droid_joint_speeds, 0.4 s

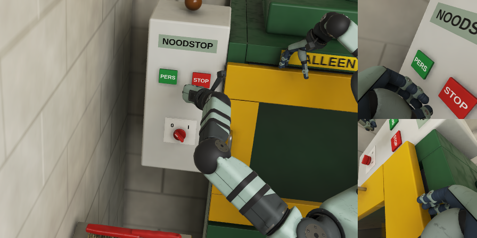R joints 163 11 40 56 77 -52 -55, 505 -204 1406, 0 0 -100, 100 0 0, 81, tips 13 -10 103, 18 89 104, 3 90 105, -11 90 102. L joints 122 23 77 77 35 15 27, 696 7 1314, 48 -83 -30, -86 -51 4, 3, tips 14 -33 103, 18 -48 104, 3 -51 104, -10 -52 102. Torso joints 775. Camera -554 1201 2073, 67 -60 -45, -64 -77 8

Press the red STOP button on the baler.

[0.00, 0.00, 0.00, 0.00, 0.00, 0.00, 0.00, 0.00, 0.000, 0.000, 0.000, 0.000, 0.000, 0.000, 0.000, 0.000, 0.000, 0.000, 0.000, 0.000, -0.22, -0.29, 0.01, -0.30, -0.27, 0.28, 0.18, 0.84, 0.000, 0.000, 0.000, 0.000, 0.000, 0.000, 0.000, 0.000, 0.000, 0.000, 0.000, 0.000, 0.000]
